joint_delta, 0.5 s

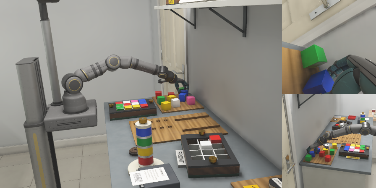R joints -18 65 -22 50 63 22 -68, 744 129 957, 33 -8 -94, 82 52 24, 40, tips 12 10 105, 18 61 106, 3 63 105. Torso joints 595. Base. Camera 228 -1633 1493, 13 95 -28, 99 -15 -7

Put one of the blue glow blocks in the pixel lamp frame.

R492487484499487515524483t502516498i500492498m500495499 B500500500
